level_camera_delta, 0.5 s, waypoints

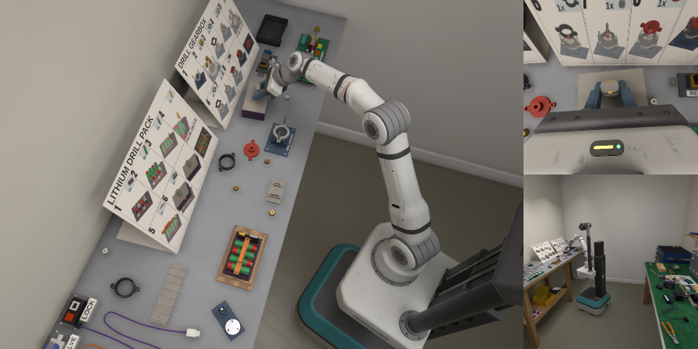R 36 1110 942, -60 79 12, 20 0 98, 31. Camera 1187, 4 88 48, 100 -5 0

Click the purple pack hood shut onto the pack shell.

R490433360501503500481
